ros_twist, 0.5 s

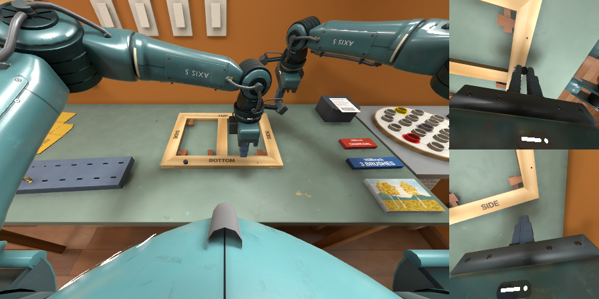R 629 -198 936, 24 0 -97, 97 0 24, 0. L 412 -56 885, -1 -1 -100, -100 0 1, 12. Base. Head 0 47. Camera 109 0 1217, 68 0 -73, 0 -100 0

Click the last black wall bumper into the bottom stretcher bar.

right_twist: {linear: {x: 0.000, y: 0.000, z: 0.000}, angular: {x: 0.00, y: 0.00, z: 0.00}}
right_gripper: {position: 0.000}
left_twist: {linear: {x: 0.000, y: -0.094, z: -0.047}, angular: {x: 0.00, y: 0.00, z: -0.01}}
left_gripper: {position: 0.000}
cmd_vel: {linear: {x: 0.000, y: 0.000}, angular: {z: 0.000}}
head: {pan: 0.00, tilt: 0.00}
